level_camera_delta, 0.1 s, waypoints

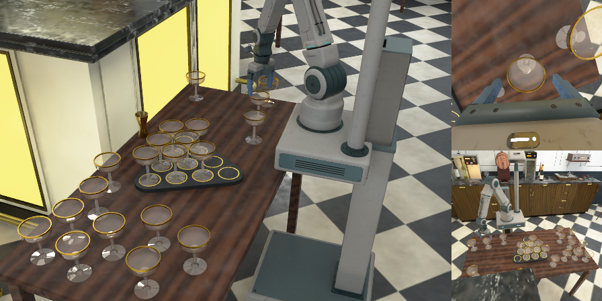R 149 869 1833, -1 100 0, 73 1 68, 105. Base. Camera 1015, 1 54 84, 100 -1 0

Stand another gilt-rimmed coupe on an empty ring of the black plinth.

R500501500 B500500500
